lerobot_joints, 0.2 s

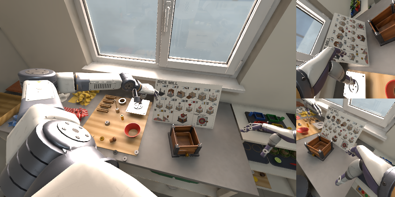R joints 54 21 -39 59 82 -78 -26, 632 -102 223, -34 26 -90, 61 79 0, 96, tips 15 -12 123, 21 106 124, 4 106 125, -13 107 122, -28 104 102. L joints 33 81 -53 103 71 -31 -6, 522 433 206, 15 13 -98, -88 47 -7, 92, tips 15 7 124, 24 -101 126, 7 -100 125, -10 -40 66, -21 -39 60. Torso joints 888. Base. Camera 111 56 754, 53 49 -69, 68 -74 0
{"right_j1.pos": 54.0, "right_j2.pos": 20.8, "right_j3.pos": -38.9, "right_j4.pos": 58.8, "right_j5.pos": 81.9, "right_j6.pos": -78.3, "right_j7.pos": -26.1, "right_grip.pos": 100, "right_thumb_x.pos": 15.0, "right_thumb_y.pos": -12.1, "right_thumb_z.pos": 123.1, "right_index_x.pos": 21.1, "right_index_y.pos": 105.7, "right_index_z.pos": 124.2, "right_middle_x.pos": 4.0, "right_middle_y.pos": 106.4, "right_middle_z.pos": 125.3, "right_ring_x.pos": -12.5, "right_ring_y.pos": 106.7, "right_ring_z.pos": 121.6, "right_little_x.pos": -28.1, "right_little_y.pos": 104.4, "right_little_z.pos": 102.2, "left_j1.pos": 33.0, "left_j2.pos": 81.5, "left_j3.pos": -52.6, "left_j4.pos": 103.1, "left_j5.pos": 71.0, "left_j6.pos": -31.1, "left_j7.pos": -6.1, "left_grip.pos": 96, "left_thumb_x.pos": 15.1, "left_thumb_y.pos": 6.8, "left_thumb_z.pos": 124.3, "left_index_x.pos": 24.1, "left_index_y.pos": -100.7, "left_index_z.pos": 125.6, "left_middle_x.pos": 6.5, "left_middle_y.pos": -100.4, "left_middle_z.pos": 125.2, "left_ring_x.pos": -9.5, "left_ring_y.pos": -40.4, "left_ring_z.pos": 65.8, "left_little_x.pos": -21.3, "left_little_y.pos": -38.9, "left_little_z.pos": 59.5, "t1.pos": 888.2, "forward.pos": 0.0, "left.pos": 0.0, "turn_left.pos": 0.0}

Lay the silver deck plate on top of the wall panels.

{"right_j1.pos": 54.0, "right_j2.pos": 20.7, "right_j3.pos": -38.9, "right_j4.pos": 58.7, "right_j5.pos": 81.9, "right_j6.pos": -78.3, "right_j7.pos": -26.1, "right_grip.pos": 100, "right_thumb_x.pos": 14.9, "right_thumb_y.pos": -12.0, "right_thumb_z.pos": 123.1, "right_index_x.pos": 21.1, "right_index_y.pos": 105.6, "right_index_z.pos": 124.3, "right_middle_x.pos": 3.9, "right_middle_y.pos": 106.3, "right_middle_z.pos": 125.3, "right_ring_x.pos": -12.6, "right_ring_y.pos": 106.7, "right_ring_z.pos": 121.6, "right_little_x.pos": -28.2, "right_little_y.pos": 104.3, "right_little_z.pos": 102.2, "left_j1.pos": 34.9, "left_j2.pos": 80.7, "left_j3.pos": -50.8, "left_j4.pos": 91.2, "left_j5.pos": 89.3, "left_j6.pos": -35.4, "left_j7.pos": -20.2, "left_grip.pos": 96, "left_thumb_x.pos": 15.2, "left_thumb_y.pos": 6.7, "left_thumb_z.pos": 124.3, "left_index_x.pos": 24.0, "left_index_y.pos": -100.7, "left_index_z.pos": 125.7, "left_middle_x.pos": 6.5, "left_middle_y.pos": -100.6, "left_middle_z.pos": 125.2, "left_ring_x.pos": -9.5, "left_ring_y.pos": -40.5, "left_ring_z.pos": 65.9, "left_little_x.pos": -21.1, "left_little_y.pos": -38.9, "left_little_z.pos": 59.5, "t1.pos": 888.2, "forward.pos": 0.0, "left.pos": -0.1, "turn_left.pos": 0.0}
